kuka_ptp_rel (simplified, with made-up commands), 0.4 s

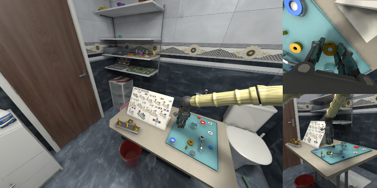R joints 124 49 35 110 -77 -58 -39, 697 -331 76, 1 0 -100, 100 -9 1, 40. Torso joints 630. Base. Camera 141 -2 703, 86 0 -51, 0 -100 0

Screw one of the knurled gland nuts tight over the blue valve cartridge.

PTP_REL {A1 2.55, A2 -2.02, A3 5.04, A4 5.31, A5 1.49, A6 -3.88, A7 -19.00}
GRIP(31.0)
SET_torso({t1 -0.8})
